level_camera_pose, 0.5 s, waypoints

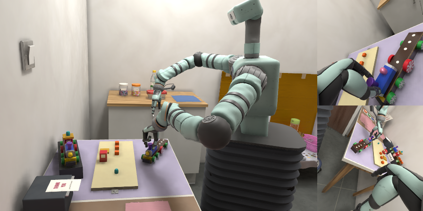R 7 404 1332, 1 100 2, -37 2 -93, 61, tips 13 -11 103, 13 89 104, 6 36 62. L -14 449 946, 0 100 0, 81 0 -59, 12, tips 13 -22 105, 13 -56 106, 6 -37 55. Base. Camera 517, 1 27 96, 100 -5 0
R502601583501600502463502407061t500500500i500500500m500500500 L497612487500600500581500441012t500500500i500500500m500500500 B500500500

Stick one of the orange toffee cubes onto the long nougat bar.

Ri500499500m500501499 L494603487500600500585500448017t500504500i500496500m499501506
